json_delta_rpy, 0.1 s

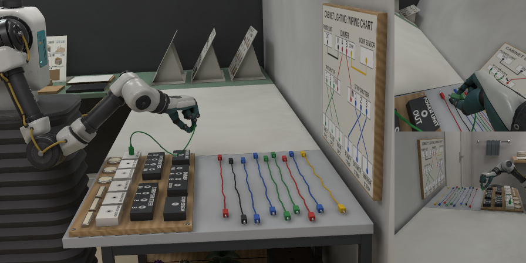R 533 -139 952, 35 31 -88, 69 55 47, 2, tips 16 34 124, 16 57 125, 7 45 63, -10 43 56, -22 41 51. Base. Camera 602 -1778 1363, -3 97 -25, 100 2 -6

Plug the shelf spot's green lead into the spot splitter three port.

{"arm": {"position": {"x": -7.8, "y": -3.6, "z": 2.2}, "rotation": {"roll": -3.5, "pitch": -3.6, "yaw": 4.1}, "grip": 0.00}}
